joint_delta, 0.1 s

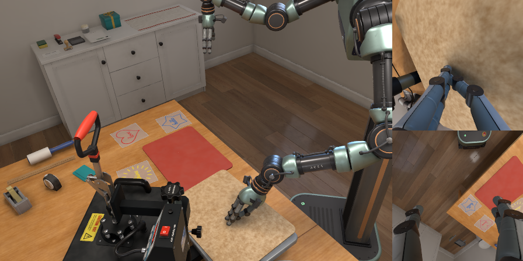R joints 57 0 58 0 -115 -90, 656 -236 403, 0 0 -100, 0 100 0, 126, tips 0 -75 146, 12 74 147, -12 74 147. L joints -17 41 88 27 -44 29, 433 523 117, 47 19 -86, -80 -32 -51, 0, tips 0 -16 141, 12 -20 157, -12 -20 157. Torso joints 889. Camera 322 1244 1062, 23 -76 -61, -97 -23 -8

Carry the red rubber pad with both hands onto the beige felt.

R501500499500500500500 L525449519448458503500t500482483i500506499m500506499
